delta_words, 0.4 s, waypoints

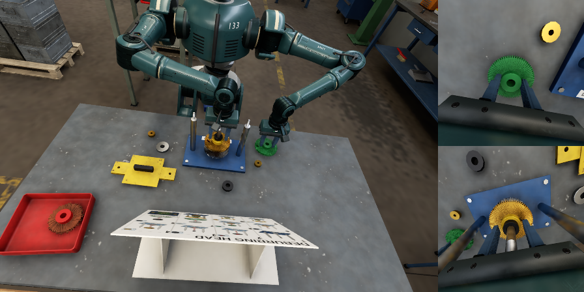R 68 598 526, 0 100 1, -100 0 6, 49. L 293 686 581, 1 100 -1, -100 1 6, 41. Base. Camera 713, 9 78 62, 99 -12 0

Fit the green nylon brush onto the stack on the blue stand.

R left 5 up 20 near 5 cw 1 open 24 L left 5 up 20 away 5 tipaway 0 close 12 B500500500
